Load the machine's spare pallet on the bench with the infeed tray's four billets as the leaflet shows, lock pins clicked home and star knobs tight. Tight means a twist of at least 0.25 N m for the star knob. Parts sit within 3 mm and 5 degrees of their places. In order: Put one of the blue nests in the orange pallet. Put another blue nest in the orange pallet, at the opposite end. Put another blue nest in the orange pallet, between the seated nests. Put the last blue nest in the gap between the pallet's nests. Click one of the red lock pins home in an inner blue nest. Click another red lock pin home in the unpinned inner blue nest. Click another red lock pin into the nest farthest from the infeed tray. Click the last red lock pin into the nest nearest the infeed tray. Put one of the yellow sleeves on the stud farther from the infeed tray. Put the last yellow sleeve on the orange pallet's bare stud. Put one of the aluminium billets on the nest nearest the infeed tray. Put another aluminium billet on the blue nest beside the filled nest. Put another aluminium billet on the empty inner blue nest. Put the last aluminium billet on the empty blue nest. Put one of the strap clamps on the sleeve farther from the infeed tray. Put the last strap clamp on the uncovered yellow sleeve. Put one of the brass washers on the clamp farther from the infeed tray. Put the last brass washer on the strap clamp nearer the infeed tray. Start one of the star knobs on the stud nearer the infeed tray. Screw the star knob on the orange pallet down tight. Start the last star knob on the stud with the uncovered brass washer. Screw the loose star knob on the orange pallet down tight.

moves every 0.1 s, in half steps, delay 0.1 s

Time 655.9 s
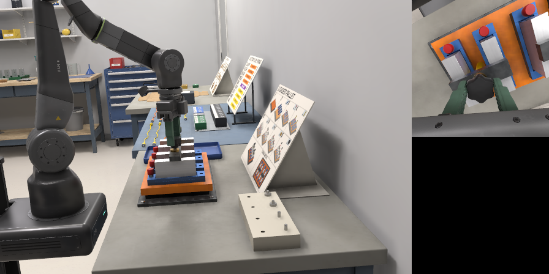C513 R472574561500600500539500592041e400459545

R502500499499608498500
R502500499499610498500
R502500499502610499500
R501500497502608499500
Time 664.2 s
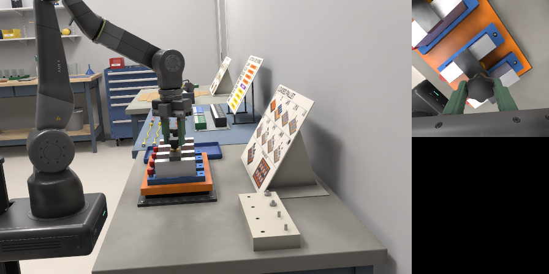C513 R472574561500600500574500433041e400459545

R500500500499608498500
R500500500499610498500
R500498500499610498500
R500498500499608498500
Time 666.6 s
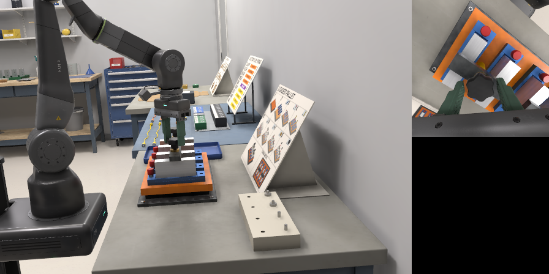C513 R472574561500600500430500571051e401459545

R497502499500466500500
R498502501500434500500
R500500500500406500500
R500498500500394500500
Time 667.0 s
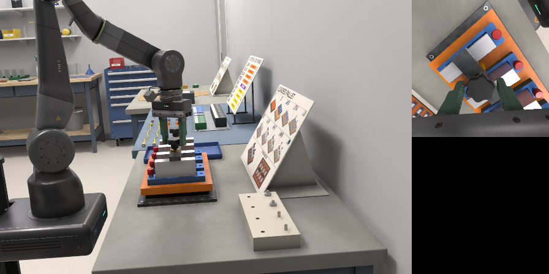C513 R472574561500600500406500533051e401459545

R499500498500390500500
R499500498500390500500
R499500498500390500500
R500498500500390500500
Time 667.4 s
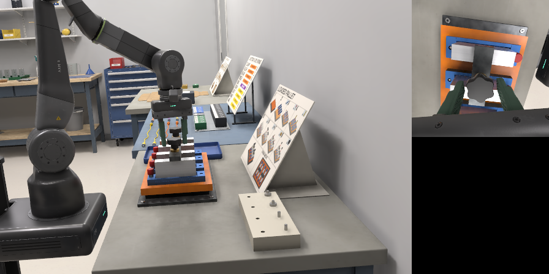C513 R472574561500600500411500454051e400459545

R500500500500390500500
R500500500500390500500
R499500498498390501500
R499498498498390501500
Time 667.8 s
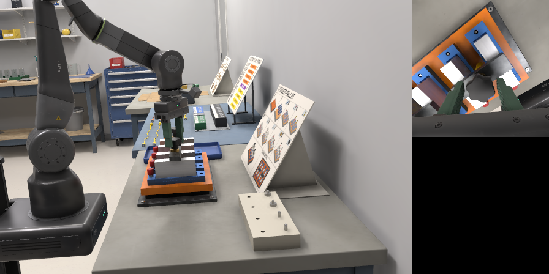C513 R472574561500600500472500404051e400459545

R498498501500390500500
R500500500500390500500
R499500498500390500500
R499500498500390500500
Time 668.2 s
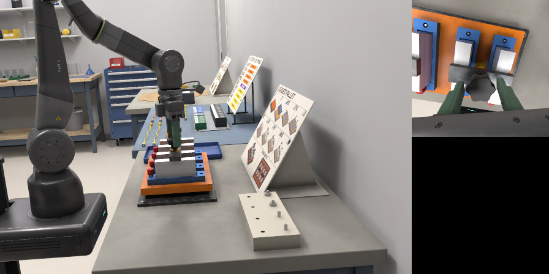C513 R472574561500600500551500414051e400459545

R499500498500390500500
R500500500498390501500
R500498500498390501500
R498498501500390500500
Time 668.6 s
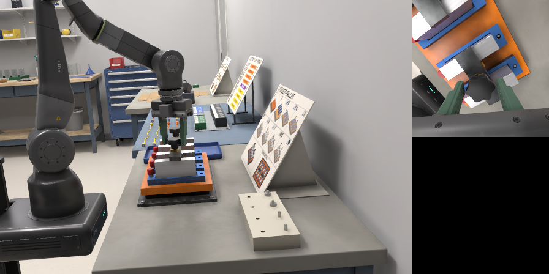C513 R472574561500600500598500478051e401459545

R499500498500390500500
R499500498500390500500
R500500500500390500500
R500500500500390500500
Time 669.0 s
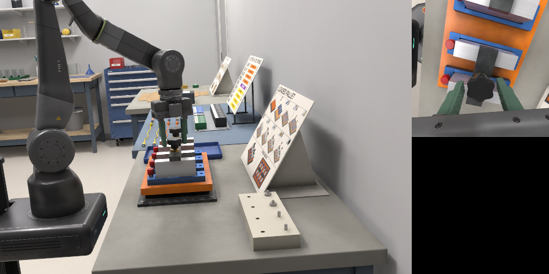C513 R472574561500600500583500556051e401459545

R500500500500394500500
R500498500500412500500
R499498498500436500500
R499500498500466500500
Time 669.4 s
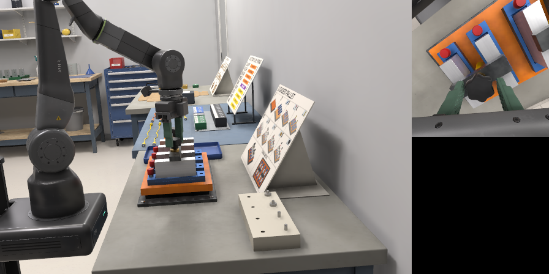C513 R472574561500600500532500595051e401459545

hold
R498500501500498500500
R498498501500500500479
hold
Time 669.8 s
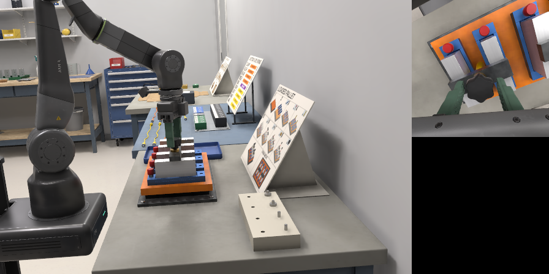C513 R472574561500600500527500596051e401459545

hold
hold
R500500500
hold
R500500500502508499500
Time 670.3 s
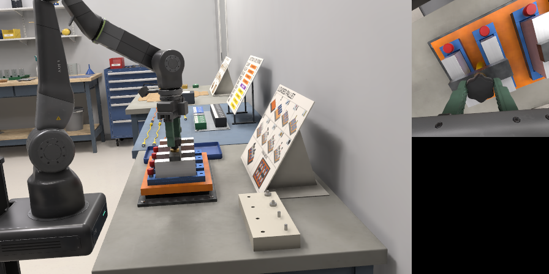C513 R472574561500600500527500596041e400459545

R500500500502544499500
R500500500500584500500
R500500500500606500500
R500500500502608499500
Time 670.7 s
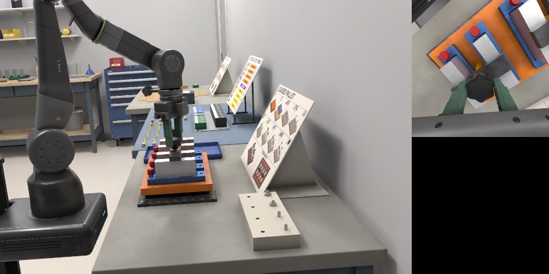C513 R472574561500600500564500577041e401459545

R500500500501608497500
R500500500499610498500
R499500498502610499500
R499500498502608499500
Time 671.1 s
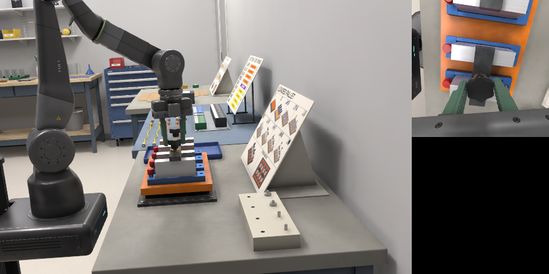C513 R472574561500600500600500507041e401459545

R499500498499608498500
R499500498499610498500
R499500498500610500500
R499500498500608500500
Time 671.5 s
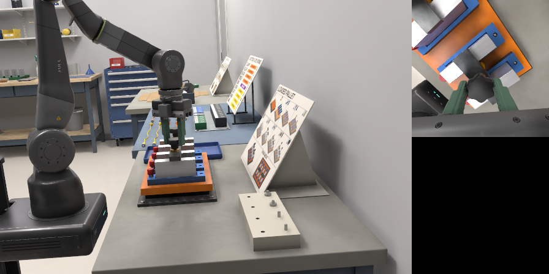C513 R472574561500600500574500433041e401459545

R499500498499608498500
R497500499500608500500
R497500499500610500500
R497500499500610500500
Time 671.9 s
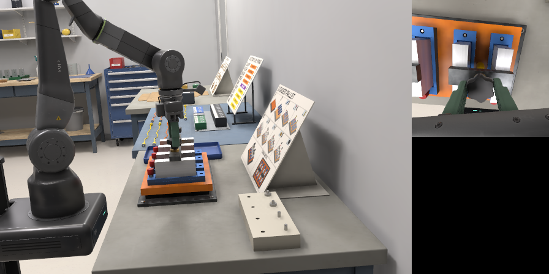C513 R472574561500600500504500400041e400459545

R497500499500608500500
R498498501500608500500
R498498501500610500500
R498498501500610500500
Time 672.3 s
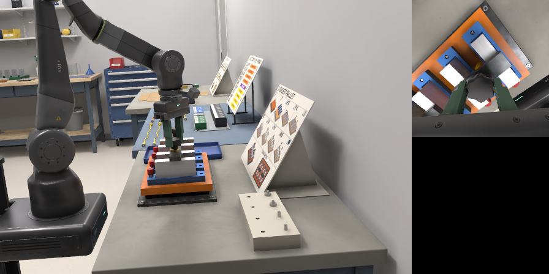C513 R472574560500600500430500428041e400459545

R498498501500608500500
R498498501500608500500
R498498501500608500500
R498498501500610500500
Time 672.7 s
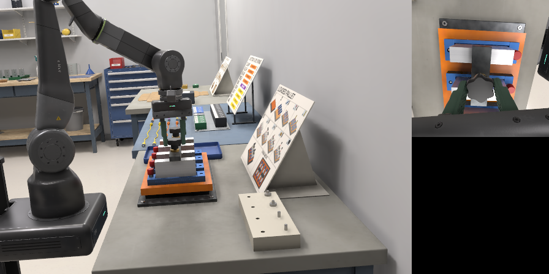C513 R472574560500600500400500500041e400459545

R500498500500610500500
R500498500500602500500
R500498500500564500500
hold
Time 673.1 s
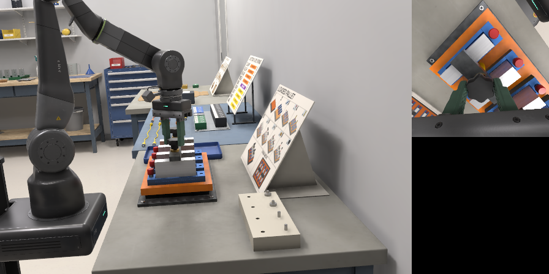C513 R472574560500600500427500569041e401459545

R500498500500504500500
hold
hold
R500498500500500500514
R500498500500500500510
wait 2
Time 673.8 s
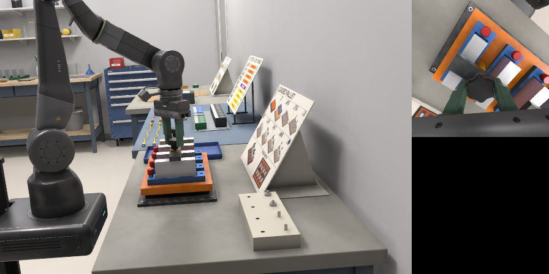C513 R472574560500600500430500572041e401459545

hold
hold
R498500501500498500500
R498500501500484500500
R499502498500464500500
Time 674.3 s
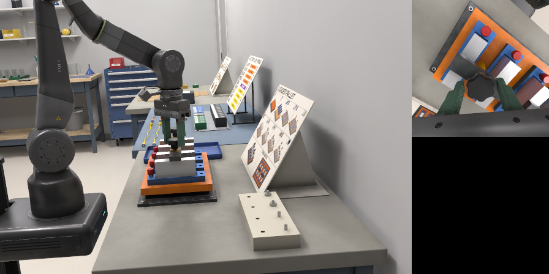C513 R472574561500600500429500570051e401459545

R499502498500434500500
R499500498500406500500
R500500500500394500500
R500500500500390500500
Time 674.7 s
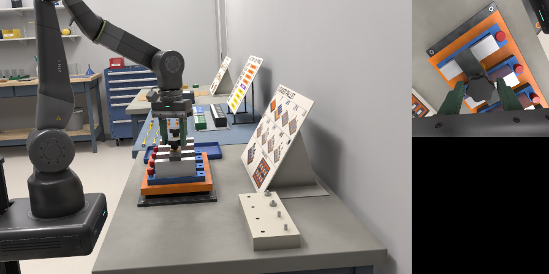C513 R472574561500600500403500523051e401459545

R500500500500390500500
R499498498500390500500
R499498498500390500500
R499500498500390500500
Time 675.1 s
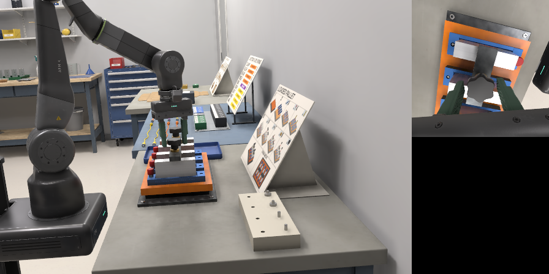C513 R472574561500600500416500445051e400459545

R500500500500390500500
R500500500498390501500
R500500500498390501500
R498500501500390500500
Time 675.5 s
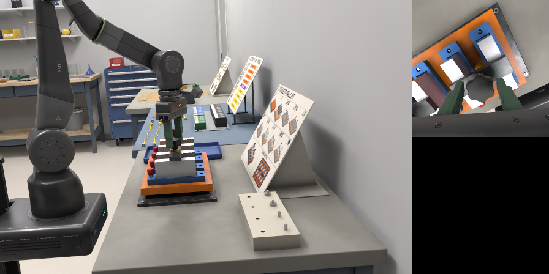C513 R472575561500600500483500402051e401459545

R499498498500390500500
R499498498500390500500
R500500500500390500500
R500500500500390500500
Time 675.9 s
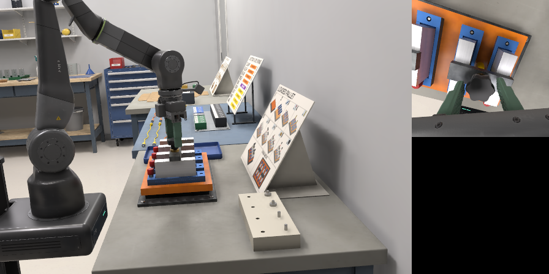C513 R472574561500600500560500420051e401459545

R499500498500390500500
R499500498500390500500
R498500501500390500500
R500498500500390500500
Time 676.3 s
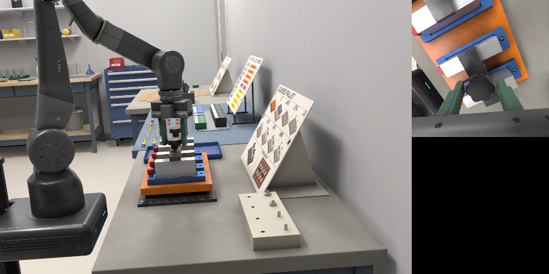C513 R472575561500600500599500489051e401459545

R499498498499390498500
R499500498499390498500
R498500501500390500500
R500500500498394501500
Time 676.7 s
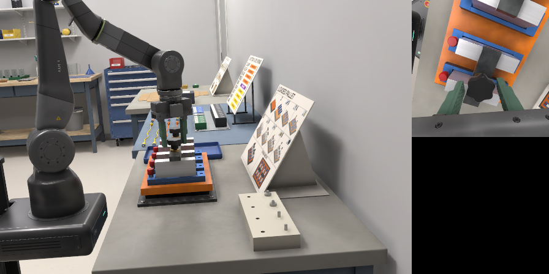C513 R472575561500600500576500565051e401459545

R499500498500412500500
R499500498500436500500
R500498500500466500500
hold
